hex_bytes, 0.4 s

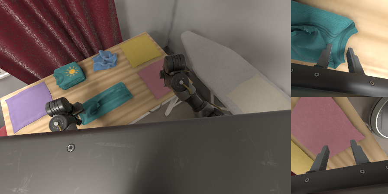R 114 629 381, -2 98 21, 8 21 -98, 50. L -389 737 212, -4 99 12, -83 4 -55, 35. Base. Camera 1617, 0 91 40, 100 0 0

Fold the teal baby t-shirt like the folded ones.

8008008008008008008B28107FC8A080080781AADC800800800
